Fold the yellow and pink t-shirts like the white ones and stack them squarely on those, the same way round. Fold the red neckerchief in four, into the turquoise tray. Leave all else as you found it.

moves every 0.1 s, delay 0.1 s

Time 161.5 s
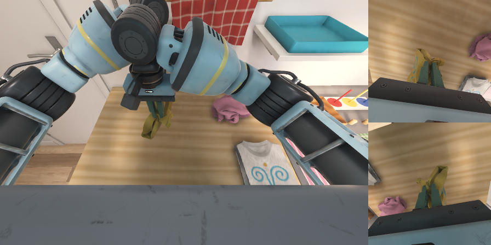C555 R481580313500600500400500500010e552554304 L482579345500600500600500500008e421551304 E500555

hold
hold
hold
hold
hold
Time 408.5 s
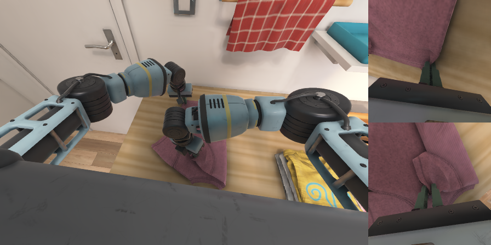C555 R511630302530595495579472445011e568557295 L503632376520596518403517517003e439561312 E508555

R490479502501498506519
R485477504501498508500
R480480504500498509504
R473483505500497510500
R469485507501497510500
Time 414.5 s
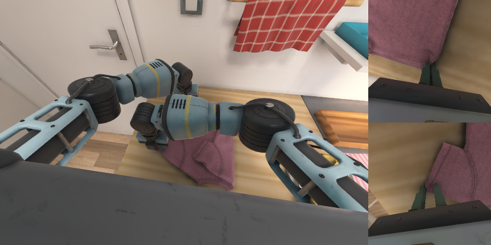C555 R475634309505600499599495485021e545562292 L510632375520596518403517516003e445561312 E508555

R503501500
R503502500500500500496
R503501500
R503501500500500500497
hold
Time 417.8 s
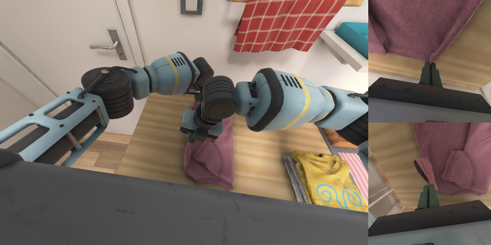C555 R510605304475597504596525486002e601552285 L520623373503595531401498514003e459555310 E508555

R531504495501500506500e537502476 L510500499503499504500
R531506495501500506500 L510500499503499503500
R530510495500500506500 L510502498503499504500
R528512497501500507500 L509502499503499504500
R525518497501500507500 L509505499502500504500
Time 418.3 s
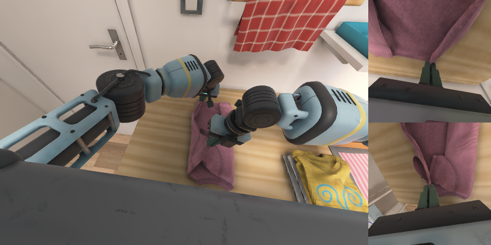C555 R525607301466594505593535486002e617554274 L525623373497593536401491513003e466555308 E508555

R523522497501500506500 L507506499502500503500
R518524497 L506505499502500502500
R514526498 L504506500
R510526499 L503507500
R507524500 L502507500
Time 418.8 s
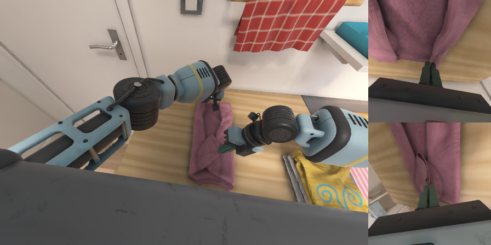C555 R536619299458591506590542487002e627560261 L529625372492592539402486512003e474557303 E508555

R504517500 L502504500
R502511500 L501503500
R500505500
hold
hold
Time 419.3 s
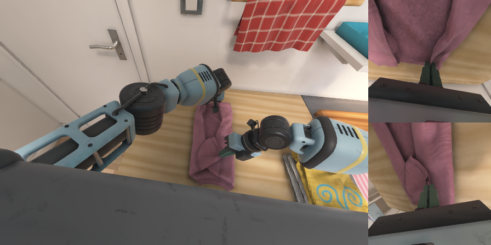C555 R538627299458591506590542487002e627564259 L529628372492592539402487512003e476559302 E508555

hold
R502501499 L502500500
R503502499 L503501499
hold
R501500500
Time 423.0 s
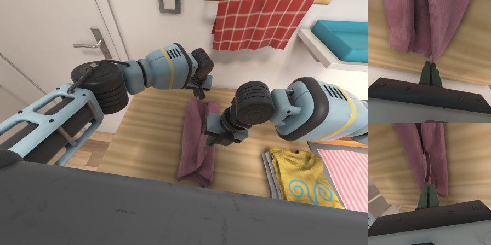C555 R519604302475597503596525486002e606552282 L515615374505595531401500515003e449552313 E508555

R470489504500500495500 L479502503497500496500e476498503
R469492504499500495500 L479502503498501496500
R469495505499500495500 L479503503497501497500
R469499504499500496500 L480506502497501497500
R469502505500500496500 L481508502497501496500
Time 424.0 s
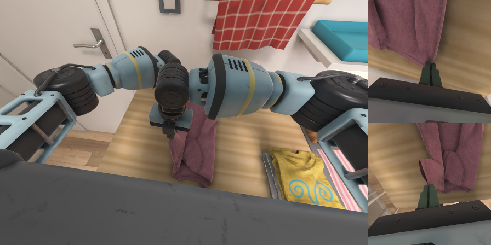C555 R487602307491600501599509486002e566548296 L495622377517597520402514516003e430557313 E508555

R473515504500500498500e469503500 L489513501499500498500
R476516504 L491512501
R480515503500500499500 L493510501500500499500
R487512502 L496508501
R492507501 L498505500
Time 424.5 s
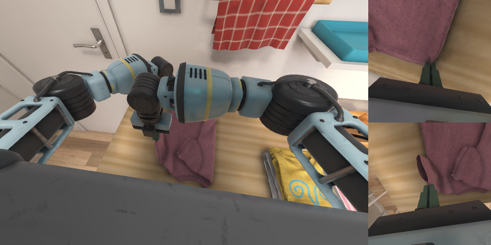C555 R475609309494600501599506486002e554550296 L490628377519596519403517516003e427560312 E508555

R496503501500500500500 L499502500
R499501500
L500500500
hold
hold
hold
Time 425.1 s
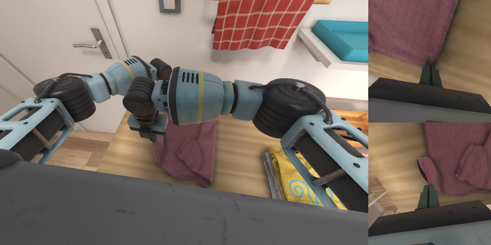C555 R472611309494600501599506486002e551551295 L489629377519596519403517516003e427561311 E508555

hold
R503498499 L501498500
R507496499500500501500 L502496500500500501500
R514492498500500503500 L503493500501500503500
R521490497501500505500 L505490499502499505500
R527489497501500507500 L509487499504499506500e510487504
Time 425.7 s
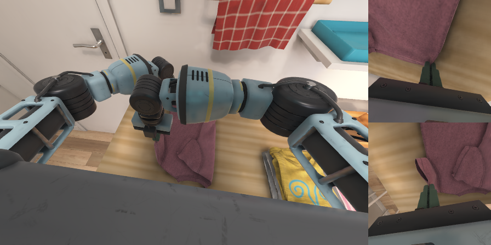C555 R478608308490600502599510486002e560551296 L490626377516597520402513515003e428558312 E508555

R530489496501500508500 L513487499504499507500
R532493495501500508500 L516489499504499508500
R533499494500500507500 L517493498504499508500
R533503495500500507500e546506489 L519493498504499508500
R533506495501500507500 L520496497504498509500
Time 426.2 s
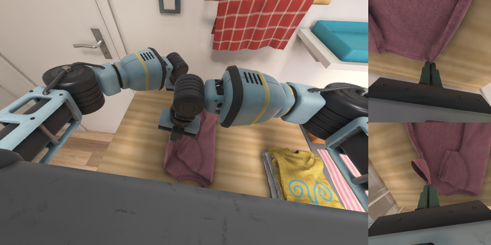C555 R493606306477597503596523486002e579553294 L498621377503596527401499514003e436554313 E508555

R532510496501500507500 L521499497504498509500
R530513496501500508500 L521502498505499508500
R529518496501500508500 L520506498504499508500
R527520497501500507500 L519508498503499508500
R524523497501500506500 L517509498503499507500
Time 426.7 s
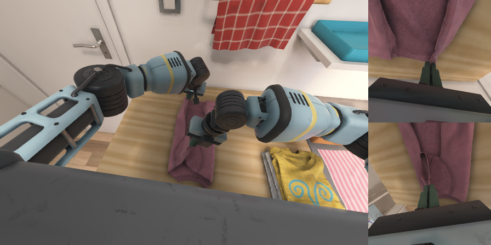C555 R511614303463593505592538487002e606560280 L510623375486593535402481511003e457555311 E508555

R520525497501500505500 L515510497503499505500
R515525497 L510510498
R511523499500500501500 L507509499500500501500
R506518500 L503507500
R503511500 L503505500
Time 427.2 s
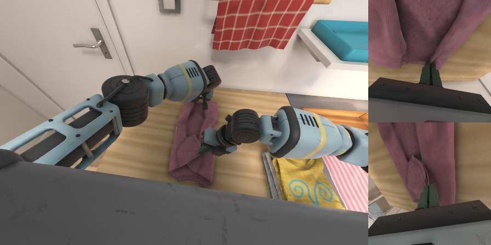C555 R519625302458591506590542487002e613566273 L515627374481591537403476509003e466558307 E508555

R501505500
hold
hold
L499500500
hold
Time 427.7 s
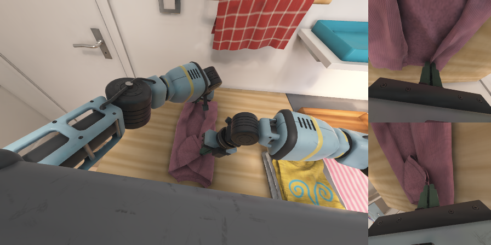C555 R519627302458591506590542487002e613568272 L515628374481591537403476509003e468559306 E508555

hold
R503500500 L502500500
R506500499500500501514 L503500500500500500514
R506499499 L503500499
R505497499500500500516e504494498 L503496499500500500519
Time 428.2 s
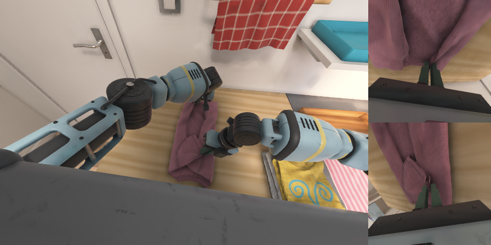C555 R521627302458590506590543487016e615567271 L516628374481591537403476509017e469559306 E508555

R510486499500500498500 L507484497500501497500
R516476497499501497504 L510472495499502495504e485480509
R516475496498504497500 L502470491498504495500e473478514
R512479495496508497503 L494473486497506496503e463480515
R508483494494512496500 L487476482495509497500e456483512
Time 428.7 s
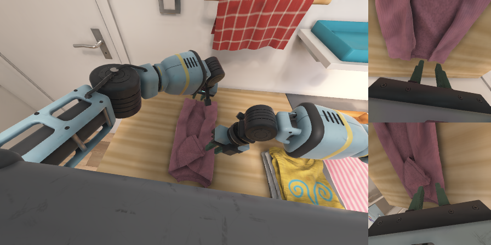C555 R527617300462592506590538480032e619560269 L517616370489593535403483516033e458550311 E508555

R507486493493515496500 L485479478494512498500e458485509
R505489493494516497500 L484483477495513498500e461488507
R504493493494515497504 L485490476495513499504e465492504
R502496493494514497500 L488495478495513500500
R501498494495513497500 L490498479496512500500
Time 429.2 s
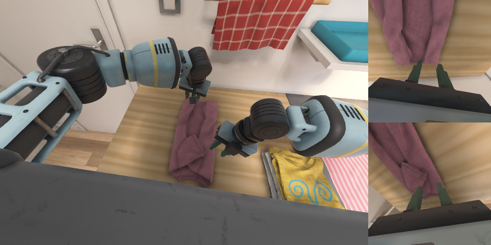C555 R530612297469595505584530454036e620557270 L510608359499596529408487537037e441545314 E508555

R500499494496512497500 L490500480496512501500
R500499494496511498504 L490500480496513501503
R500499493496511498500 L490500481497513501500
R500499493496511498500 L490501481497513501500
R500499493497511498500 L491501481497514501500
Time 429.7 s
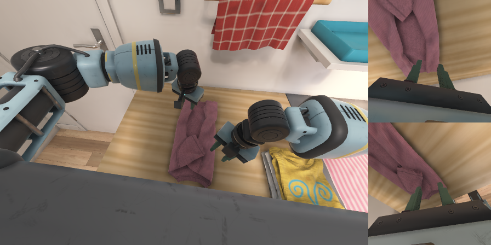C555 R530611293474597504572522435040e619557271 L505608349503597523419489558040e430544314 E508555

R500500493497511498503 L491500481497514500503
R499500493497511498500 L491500480498514500500e484496498
R499500493497511498500 L491500480498514501500
R500499493497511498500 L492500480498514501500
R500499493497511498500 L492500480498514501500
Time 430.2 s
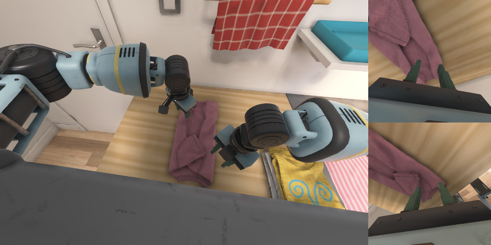C555 R530611289479598503556515419043e617557273 L499608337508598517440491579043e419543313 E508555

R499500493497512498500 L492500479498515501500
R499500493497512498503 L493500478498515501503
R499500493497511498500e496497504 L494500477498514501500
R499500493498511498500 L494500476498514501500
R500500493498512498500 L494500475498514501500
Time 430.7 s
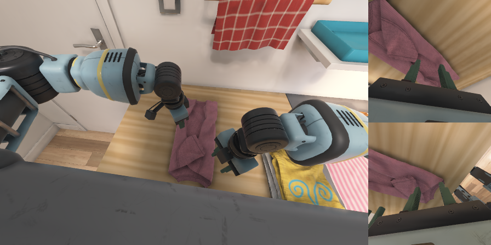C555 R529611285483599503538509408046e615557275 L495608325510599511464493593046e413543311 E508555

R499500492497513498500 L495501474498514502500
R498500493497513498500 L496501473498513502500e497497499
R498502493498513498500 L496502471498513501500e497497499
R497505493498513498500 L496505468498513501500
R495507493498513499500 L496509465498513501500
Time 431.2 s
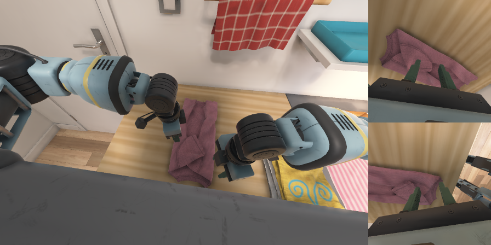C555 R528612281488599502514504401046e612559276 L493609309510599505488496599046e411543310 E508555

R493509495498514499500 L497511464498513501500
R492511494498514498500 L497513463498512501500
R492511495498512498500 L498513465498511501500
R493510496499511499500 L498511470498510501500e506505502
R495508497499508500500 L499508478498507500500
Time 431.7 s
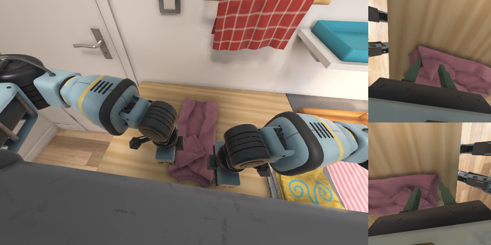C555 R525617279491600502490501401046e607564279 L491616291509600500510499599046e413547311 E508555

R497505498499505500500 L499505487499504500500
L500502494
hold
L500500500
hold
R500500499
R500501499501500499500 L500502499
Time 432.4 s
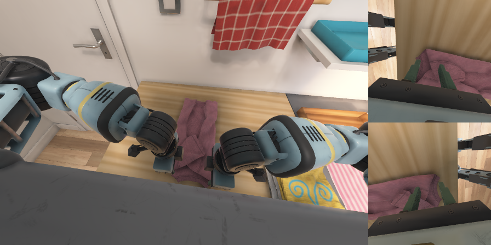C555 R524618278491600501486500401046e606566279 L491617287509600499514500599046e413548311 E508555

R500504498 L500504498501500500500
R499508497502500499500 L499508496503500501500
R499512495503500498500 L499511495504500501500
R499515494503500498500 L499515494504500501500
R499516495503500498500 L499516494503500501500
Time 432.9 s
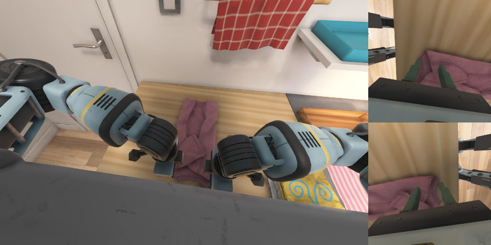C555 R524622276494600505486504401046e603569279 L490621285508600503514496599046e416551311 E508555

R500517496503500498500 L499517495503500502500
R500517497502500498500 L499517497
R500517498501500498500 L499517498502500501500
R499514499501500499500 L500514499
R499510500 L500510500501500501500
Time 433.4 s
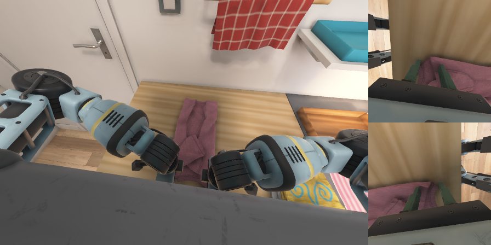C555 R523630275497600508486508401046e601573279 L490629283506600508514492599046e418556311 E508555

R500506500 L500506501
hold
hold
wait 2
R501502501500500499495 L500501501500500500493
R501503502500500499489 L500502502500500500489
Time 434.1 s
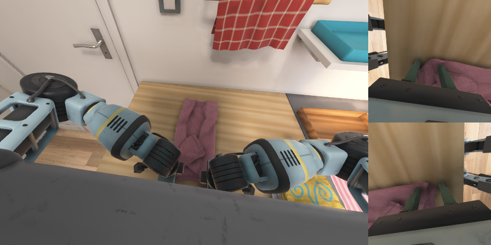C555 R523633275497600509486509401046e601575278 L490632283505600508514491599046e419558311 E508555

R501502504 L500502502
R501502503500501500494 L500501502499500500494
R501502503 L500501503
R500502502500500500495 L500501503500500500495
R501502503 L501501503
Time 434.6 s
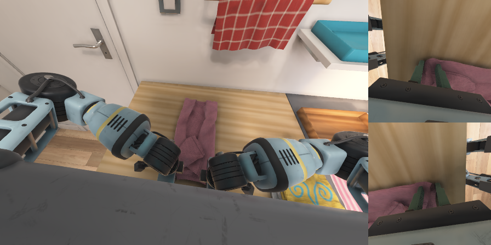C555 R523633276498600509485509401030e601574278 L490632284505600508514491599029e419558311 E508555

R501502503499500500494e501496501 L501502503500500500495
R501502503 L501501504
R500503502500500500495 L500502503500500500495
R501503503 L500502503
R501503503499500500495 L500502503499500500495
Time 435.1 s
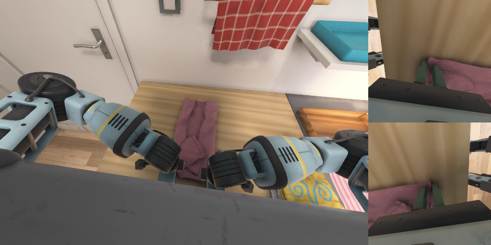C555 R524633277498599510486510402015e601573279 L490632286505599509514491599015e419558311 E508555

hold
R500503503500500500496 L501502503500499500496
R501503503 L501502504
R501503503 L501502504500500500500
R501503504 L500502504
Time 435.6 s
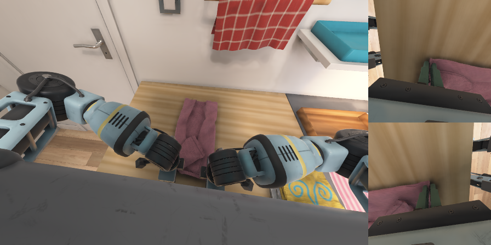C555 R524633278498599510486510401007e601573279 L491632287505600508514491599007e418558311 E508555

L500502504
hold
R501503502
hold
hold
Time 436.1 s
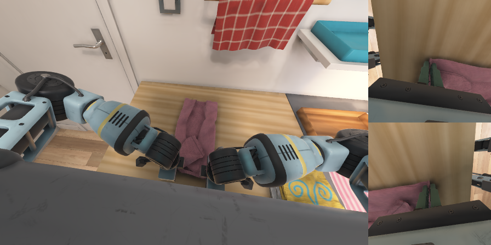C555 R524633279498599510486509401007e602573279 L491632288505600508514491599007e418557311 E508555

R500503501
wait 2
R501499501499500501500 L500498502
R501494502 L500493503e500492502
R501485504500500501500 L501485504500500499500e498487502
R501476505501500501500 L502477505500500498500e495484501
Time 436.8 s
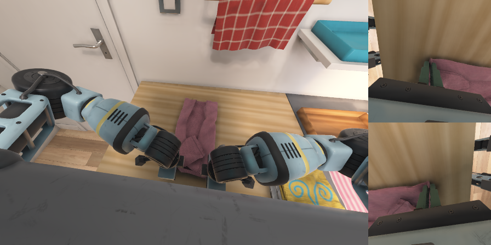C555 R524630280497600509485509401005e602571279 L491629288505600508514491599005e418554311 E508555

R501470507501500502495 L502471507500500498500
R502469510 L502469510500500498500
R503470513500499501500 L502470512
R503471515 L502472514
R503472518 L503473517
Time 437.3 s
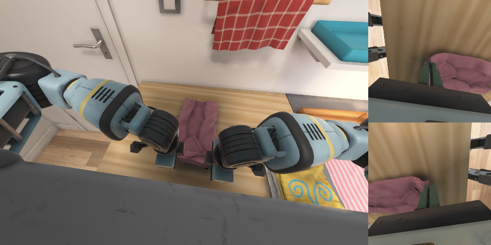C555 R525614286494599510486509401004e605561281 L492613294508599508514491599005e414544311 E508555

R504474522 L504474521
R505476525 L504476524
R505478528501500500500 L504478526e498484499
R505481529 L505481527
R505483529 L505484528501500500500
